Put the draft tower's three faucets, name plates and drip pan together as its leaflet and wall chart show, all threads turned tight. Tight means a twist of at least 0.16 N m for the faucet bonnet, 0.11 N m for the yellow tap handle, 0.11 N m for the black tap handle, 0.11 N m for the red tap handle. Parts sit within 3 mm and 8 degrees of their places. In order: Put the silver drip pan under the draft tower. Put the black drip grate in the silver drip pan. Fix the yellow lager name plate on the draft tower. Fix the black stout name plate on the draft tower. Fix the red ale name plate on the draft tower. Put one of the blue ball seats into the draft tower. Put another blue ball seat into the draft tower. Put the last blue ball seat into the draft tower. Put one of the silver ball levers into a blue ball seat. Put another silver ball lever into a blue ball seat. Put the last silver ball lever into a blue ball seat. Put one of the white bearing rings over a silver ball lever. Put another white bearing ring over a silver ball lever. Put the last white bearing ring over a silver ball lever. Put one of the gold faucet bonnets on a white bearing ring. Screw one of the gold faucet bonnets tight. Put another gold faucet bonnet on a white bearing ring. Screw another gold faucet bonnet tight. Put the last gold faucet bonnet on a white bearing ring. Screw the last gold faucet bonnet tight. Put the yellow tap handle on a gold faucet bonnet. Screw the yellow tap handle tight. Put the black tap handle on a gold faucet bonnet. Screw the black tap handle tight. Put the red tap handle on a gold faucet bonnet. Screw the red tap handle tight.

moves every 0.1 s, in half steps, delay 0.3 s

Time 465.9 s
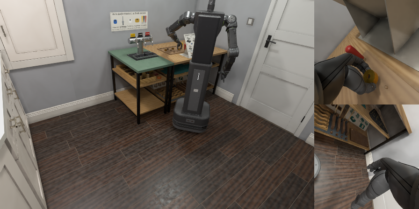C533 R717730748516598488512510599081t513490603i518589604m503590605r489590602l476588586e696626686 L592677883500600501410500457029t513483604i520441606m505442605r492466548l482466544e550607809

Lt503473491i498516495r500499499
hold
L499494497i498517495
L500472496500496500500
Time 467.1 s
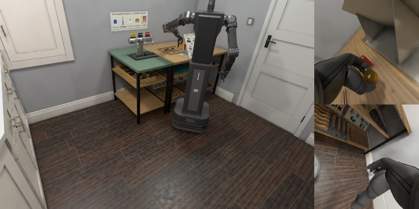C533 R717730748516598488512510599081t513490603i518589604m503590605r489590602l476588586e696626686 L592657879500600501413500451028t513482604i521441606m504442605r492464547l482465543e538598805

L499444450498494499500
L499464464
hold
Li496519494m501507497
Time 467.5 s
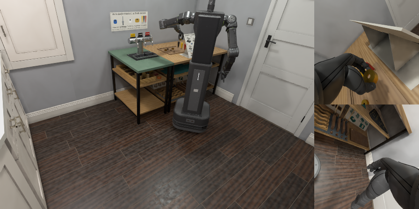C533 R717730748516598488512510599081t513490603i518589604m503590605r489590602l476588586e696626686 L591640868500600501417500445027t513482604i521441606m504443605r492464547l482465543e526588798

hold
hold
B498503504
B490510517
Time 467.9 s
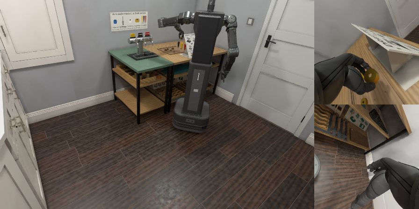C533 R717730748516598488512510599081t513490603i518589604m503590605r489590602l476588586e696626686 L591637865500600500417500444026t512481604i521441606m504445604r492464547l482465543e525586796

B480519534
B470527549
B463533560
B459536566
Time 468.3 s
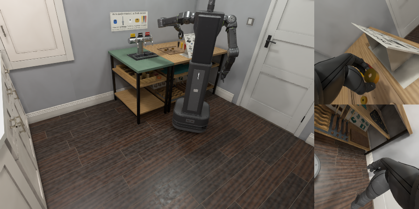C533 R715730749516598488509510599081t513490603i518589604m503590605r489590602l476588586e695626686 L587637864499600500418499443026t513482604i520440606m505445604r492464547l482465543e521586793

B460536565
B464533560
Lt502481495i498515495m501503499 B471527549
Lt502482495 B479519534
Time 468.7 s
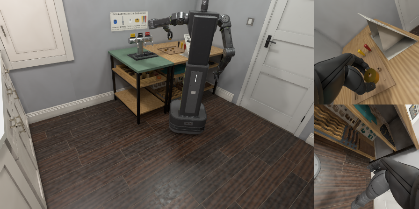C533 R693730750518598492493510599081t513490603i518589604m503590605r489590602l476588586e684626685 L547637841500600500429500430026t513482604i520440606m505445604r492464547l482465543e495586761

Li498515496 B490509517
B497507511
B499516520
B497530536
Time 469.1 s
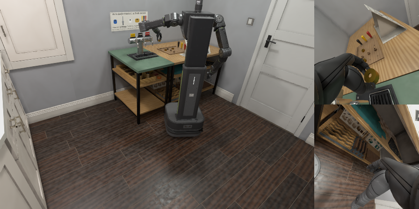C533 R674729748519598495478510597081t513490603i518589604m503590605r490590602l476588586e676626683 L517637817500600501440501420027t512482604i520440606m505444604r492464547l482465543e477586731

B495542550
L483502490t502480494i497517495m500505498 B493550559
Lt503477493i497518494m500506498 B492554564
B493553563
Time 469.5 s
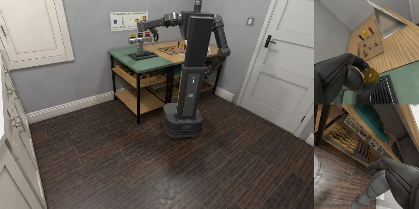C533 R662731752519598496470510595081t513490603i518589604m503590605r489590602l476588586e665626687 L500637808499600500447499415027t513481604i521440606m505444604r492464547l482465543e463586714

Lt502482496i498516496m500504499 B494547557
B495538547
B496527533
Lt503479494i497516495m500504499 B498513516
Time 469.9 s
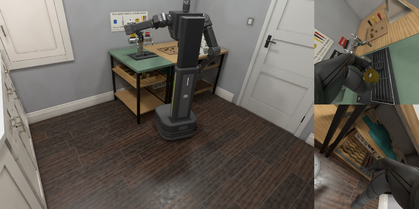C533 R628730755520598500453510588081t513490603i518589604m503590605r490590602l476588586e645626693 L458637779500600500464500407027t512481604i520440606m505444604r492464547l482465543e442586682

Lt504476492i497517494m500506498
Lt505473491i496519494m500507498
hold
hold
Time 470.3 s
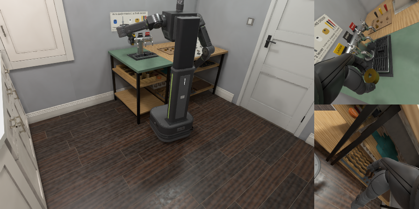C533 R614729755520598502446510584081t513490603i518589604m503590605r490590602l476588586e639626694 L443637765500600501472501404027t512482604i521441606m505444605r492464547l482465543e436586670

hold
hold
hold
hold
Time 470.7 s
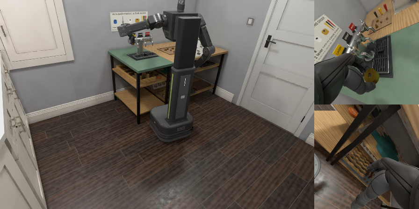C533 R615730755520598501446510584081t513490603i518589604m503590605r489590602l476588586e639626694 L444637766500600500471500404026t513481604i520440606m505445605r492464547l482465543e436586670

L505492503495508497500
L506486506491516492500t502474492
L506480511486526488500
L507474517482530485500
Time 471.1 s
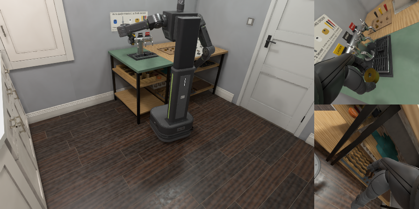C533 R615730755520598501446510584081t513490603i518589604m503590605r489590602l476588586e639626694 L444637766500600500472500404026t514481604i520440606m505445605r492464547l482465543e436586670

L509468520482530483500
L509460529482524483500e502500573
L506448538488502489500e498484559
L503436549494478496500e496476547
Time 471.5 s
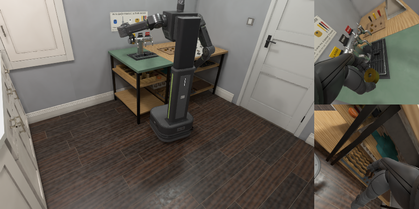C533 R615730755520598501446510584081t513490603i518589604m503590605r490590602l476588586e639626694 L444635767505600493460496408027t513481604i520440606m505445605r492464547l482465543e436588676

L499424561501460502500t502478493i498518494m500505498e497474543
L494416573504452505500t501482495i499516496m500503499
L487410584504452505500t502481495
L484408593504452505500t502478494i498517495m500505499e506458572
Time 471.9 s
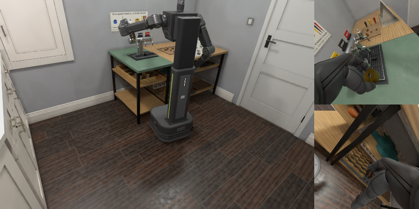C533 R615730755520598501446510584081t513490603i518589604m503590605r489590602l476588586e639626694 L445626774513598485458492410027t513481604i520440606m505444605r492464547l482465543e436586688

L484410593504452505500t503476492i496519494m500507498e509450573
L485416589504450505500t504474491m500507497e510438570
L490430579504450505500e513448561
L496444566504450507500i498520494e515460552
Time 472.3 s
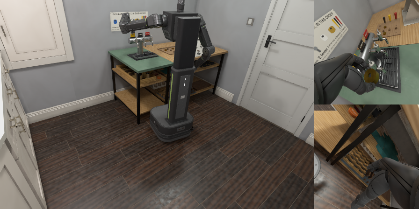C533 R615730755520598501446510584081t513490603i518589604m503590605r489590602l476588586e639626694 L443613787514598489481492402027t512481604i521440606m505444605r492464547l482465543e437582697

L503462554504450507500e515472546
L509478541502450508500
L521500527502452512500e509484520
L533522512502456514500e504486513
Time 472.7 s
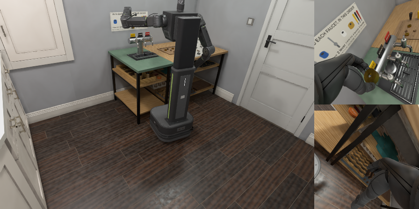C533 R615730755520598501446510584081t513490603i518589604m503590605r489590602l476588586e639626694 L441601801514599494510493401026t512481604i520440606m505444605r492464547l482465543e439573708

L543546497503462516500
L550562484502470514500e499508496
L548568478502474512500e499506498
L538562481501478508500t505475492i496520493e501496502
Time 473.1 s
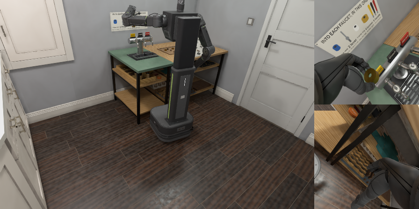C533 R615730755520598501446510584081t513490603i518589604m503590605r489590602l476588586e639626694 L444600807508600499541496409026t512481604i522440606m505444605r492464547l482465543e440570712

L527550487500484506500e502492506
L518538492499490504500e502492506
L509522495t505478493i496518494m500505499e501496504
Lt504482495i497516495m501502500e501498502
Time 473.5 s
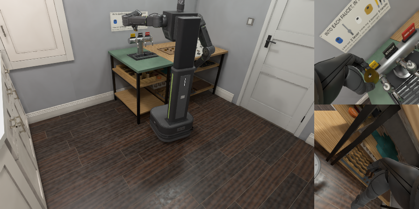C533 R615730755520598501446510584081t513490603i518589604m503590605r489590602l476588586e639626694 L451612804501600501554500416026t512481604i521440606m505444605r492464547l482465543e440570712

hold
Lt502482495
L501498497t501482495
hold
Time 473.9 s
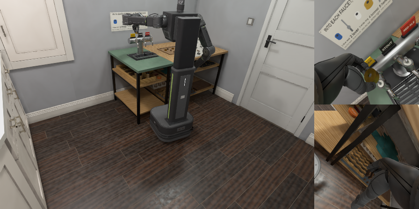C533 R615730755520598501446510584081t513490603i518589604m503590605r489590602l476588586e639627693 L452616804500600500557500418027t514482604i520440606m505444605r492464547l482465543e440569712

L501506496500492500500
L498520494500480500500
L498528494497470499500e510502518
L501528496499464498500e512490524
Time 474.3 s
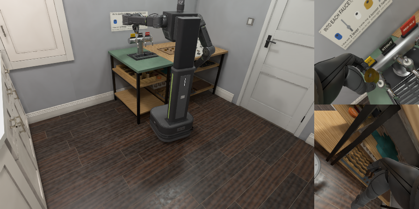C533 R615730755520598501446510584081t513490603i518589604m503590605r489590602l476588586e639627694 L452616804500600500557500418027t514482604i520440606m506444605r492464547l482465543e440569712

L501522497500464500500e512478525
L501522497501462502500t502480495i497517495m500504499e516482531
L501522497501462502500t503478493i497518494m500505498e517480532
Re498498501 L501528497500462500500t503475492i497519494m500506498e519484534
